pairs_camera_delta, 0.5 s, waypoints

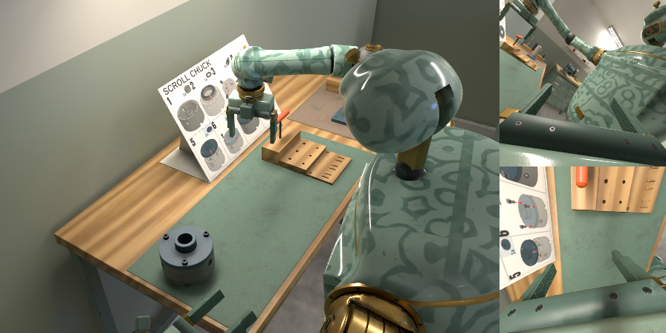R 7 -85 1307, 3 79 61, 95 17 -26, 104. L -32 247 856, 72 -59 37, 50 6 -87, 110. Base. Camera 897, -2 -79 -62

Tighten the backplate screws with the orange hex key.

R: position x=+72 y=-75 z=+73 rotation rx=-1.5 ry=-46.4 rz=-36.2 | L: position x=+0 y=+0 z=+0 | base forward=+0 left=+0 turn_left=+0.0
